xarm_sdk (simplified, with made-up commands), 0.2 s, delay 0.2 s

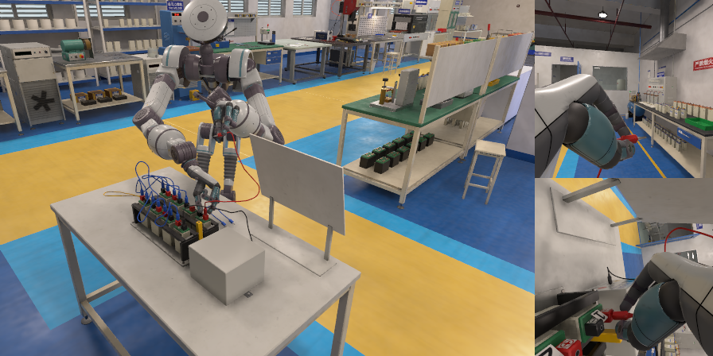R 953 237 171, 67 3 -75, 4 100 8, 3, tips 19 44 152, 23 78 154, 9 56 79. L 941 312 486, 80 4 -60, -39 -72 -57, 0, tips 23 -44 153, 24 -71 155, 9 -56 79. Base. Camera 2145 642 920, -89 -12 -44, -15 99 3
right.set_servo_cartesian([953.4, 237.4, 171.2, 174.2, 41.5, 173.7])
right.set_gripper_position(22)
right.move_thumb(18.8, 43.6, 151.6)
right.move_index(23.4, 78.4, 154.0)
right.move_middle(8.9, 55.6, 78.7)
left.set_servo_cartesian([941.1, 312.3, 485.6, -136.2, -34.2, -56.5])
left.set_gripper_position(0)
left.move_thumb(22.7, -44.1, 153.1)
left.move_index(24.4, -71.3, 154.9)
left.move_middle(8.9, -55.5, 78.8)
base.move(0.0, 0.0, 0.0)

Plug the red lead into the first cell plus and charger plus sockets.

right.set_servo_cartesian([948.3, 237.5, 173.0, 174.2, 41.5, 173.7])
right.set_gripper_position(50)
right.move_thumb(21.0, 38.6, 152.9)
right.move_index(23.4, 77.9, 155.0)
right.move_middle(8.9, 54.5, 87.8)
left.set_servo_cartesian([941.0, 312.3, 485.0, -136.2, -34.2, -56.5])
left.move_thumb(25.0, -55.4, 150.0)
left.move_index(26.3, -58.8, 150.4)
left.move_middle(8.9, -55.6, 78.9)
